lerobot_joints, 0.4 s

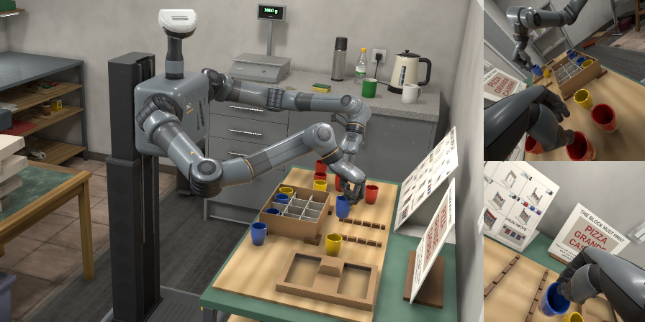R joints 53 43 -42 94 35 -80 58, 704 -164 156, 5 5 -100, 98 -17 4, 0, tips 17 39 123, 24 51 125, 6 50 124, -13 41 58. L joints 57 50 -40 75 106 -85 -59, 625 189 108, -7 -4 -100, -1 100 -4, 24, tips 17 -26 123, 25 -67 124, 6 -67 124, -13 -40 66. Torso joints 635. Base. Camera 824 -1721 878, -27 89 -37, 95 31 5
{"right_j1.pos": 52.7, "right_j2.pos": 42.8, "right_j3.pos": -41.5, "right_j4.pos": 93.6, "right_j5.pos": 35.2, "right_j6.pos": -80.2, "right_j7.pos": 58.4, "right_grip.pos": 0, "right_thumb_x.pos": 16.9, "right_thumb_y.pos": 39.2, "right_thumb_z.pos": 123.3, "right_index_x.pos": 23.8, "right_index_y.pos": 51.1, "right_index_z.pos": 125.0, "right_middle_x.pos": 5.6, "right_middle_y.pos": 49.5, "right_middle_z.pos": 123.8, "right_ring_x.pos": -13.4, "right_ring_y.pos": 41.1, "right_ring_z.pos": 58.0, "left_j1.pos": 57.2, "left_j2.pos": 50.0, "left_j3.pos": -39.8, "left_j4.pos": 74.6, "left_j5.pos": 105.7, "left_j6.pos": -84.7, "left_j7.pos": -59.0, "left_grip.pos": 25, "left_thumb_x.pos": 16.9, "left_thumb_y.pos": -26.3, "left_thumb_z.pos": 123.3, "left_index_x.pos": 25.3, "left_index_y.pos": -66.8, "left_index_z.pos": 124.2, "left_middle_x.pos": 5.6, "left_middle_y.pos": -67.0, "left_middle_z.pos": 123.9, "left_ring_x.pos": -13.1, "left_ring_y.pos": -40.2, "left_ring_z.pos": 66.5, "t1.pos": 635.4, "forward.pos": 0.0, "left.pos": 0.0, "turn_left.pos": 0.0}

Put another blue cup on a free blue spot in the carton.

{"right_j1.pos": 49.4, "right_j2.pos": 40.5, "right_j3.pos": -43.5, "right_j4.pos": 108.0, "right_j5.pos": 31.5, "right_j6.pos": -88.4, "right_j7.pos": 65.3, "right_grip.pos": 0, "right_thumb_x.pos": 20.9, "right_thumb_y.pos": 65.8, "right_thumb_z.pos": 110.7, "right_index_x.pos": 22.9, "right_index_y.pos": 35.4, "right_index_z.pos": 117.9, "right_middle_x.pos": 5.6, "right_middle_y.pos": 37.3, "right_middle_z.pos": 116.4, "right_ring_x.pos": -13.3, "right_ring_y.pos": 41.5, "right_ring_z.pos": 57.1, "left_j1.pos": 57.5, "left_j2.pos": 49.3, "left_j3.pos": -40.2, "left_j4.pos": 72.3, "left_j5.pos": 105.1, "left_j6.pos": -85.4, "left_j7.pos": -61.6, "left_grip.pos": 25, "left_thumb_x.pos": 16.9, "left_thumb_y.pos": -26.1, "left_thumb_z.pos": 123.3, "left_index_x.pos": 25.3, "left_index_y.pos": -67.2, "left_index_z.pos": 124.3, "left_middle_x.pos": 5.6, "left_middle_y.pos": -66.9, "left_middle_z.pos": 123.9, "left_ring_x.pos": -13.2, "left_ring_y.pos": -40.0, "left_ring_z.pos": 66.2, "t1.pos": 635.4, "forward.pos": 0.0, "left.pos": 0.0, "turn_left.pos": 0.0}
